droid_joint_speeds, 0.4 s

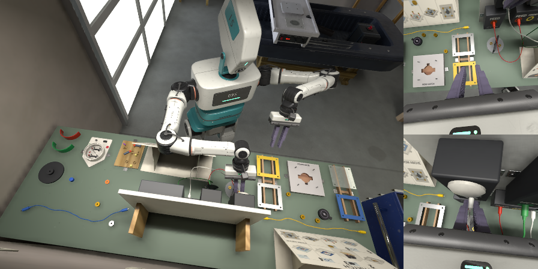R joints 97 29 -90 97 -110 86 95, 577 -118 194, 47 -6 -88, -42 -89 -16, 13. L joints 115 49 -87 125 -84 84 56, 423 137 279, 40 -17 -90, -38 -92 1, 25. Torso joints 402. Base. Camera 738 -412 1112, -48 22 -85, 33 94 6

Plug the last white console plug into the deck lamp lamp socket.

[-0.01, 0.01, 0.00, -0.07, 0.01, -0.03, -0.07, 1.00, 0.00, -0.01, 0.00, -0.01, 0.00, 0.00, 0.00, 0.81, 0.000, 0.000, 0.000, 0.000]
